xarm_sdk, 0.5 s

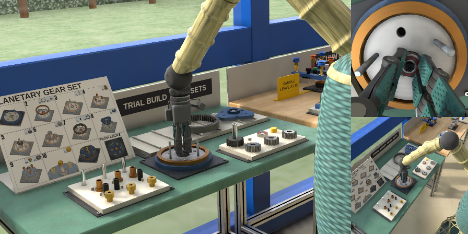R 730 -162 58, 0 -1 -100, -70 71 0, 21. Camera -224 1076 615, 59 -75 -28, -79 -61 -6
arm.set_servo_cartesian([730.3, -162.1, 58.0, -179.8, -0.3, -135.2])
arm.set_gripper_position(163)

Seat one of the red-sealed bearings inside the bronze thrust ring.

arm.set_servo_cartesian([730.3, -162.0, 38.1, -179.8, -0.3, -135.2])
